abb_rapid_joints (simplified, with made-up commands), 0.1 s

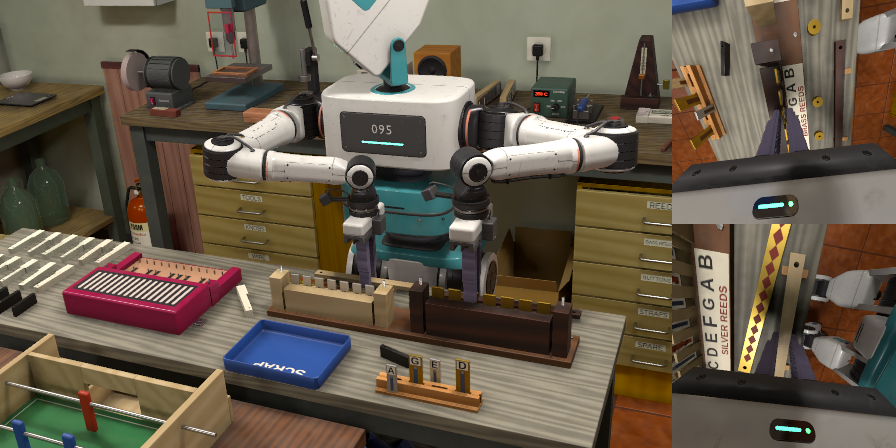R joints 90 12 -98 122 -94 83 19, 274 0 16, 0 0 -100, -100 -1 0, 19. L joints 102 61 -95 111 -83 93 -39, 421 284 108, 0 0 -100, -100 0 0, 12. Torso joints 309. Base. Camera 1779 690 906, -81 -41 -41, -42 91 -8
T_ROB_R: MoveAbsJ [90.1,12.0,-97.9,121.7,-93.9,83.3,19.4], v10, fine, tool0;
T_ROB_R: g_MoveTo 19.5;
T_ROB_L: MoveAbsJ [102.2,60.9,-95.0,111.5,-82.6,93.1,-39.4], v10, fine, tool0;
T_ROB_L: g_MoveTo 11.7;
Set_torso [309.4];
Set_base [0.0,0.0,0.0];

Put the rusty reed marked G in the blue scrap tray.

T_ROB_R: g_MoveTo 0.6;
T_ROB_L: MoveAbsJ [102.2,60.9,-95.0,111.4,-82.6,93.1,-39.5], v10, fine, tool0;
T_ROB_L: g_MoveTo 0.5;
Set_base [-0.2,0.0,0.0];
